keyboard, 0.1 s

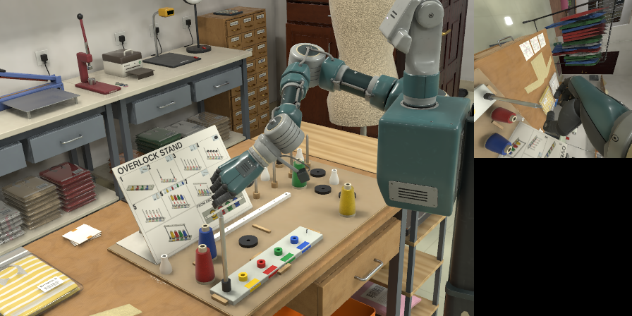R -71 648 1221, -50 77 39, -61 1 -79, 18, tips 17 24 107, 17 70 108, 6 44 75, -10 40 66, -21 39 60. Base. Camera 941, -2 40 92, 100 6 0

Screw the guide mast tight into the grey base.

> thumb 0 -1 2 index 0 3 4
